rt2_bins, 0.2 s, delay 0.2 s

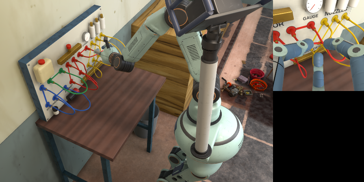R 547 -27 1127, 82 -49 -30, -58 -71 -40, 20, tips 0 -18 146, 16 9 147, -16 9 147. Base. Camera -132 911 1948, 32 -64 -70, -89 -45 1

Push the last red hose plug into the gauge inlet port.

0 113 134 139 128 128 128 220 128 128 128 128 128 128 128 128 128 128 128 128
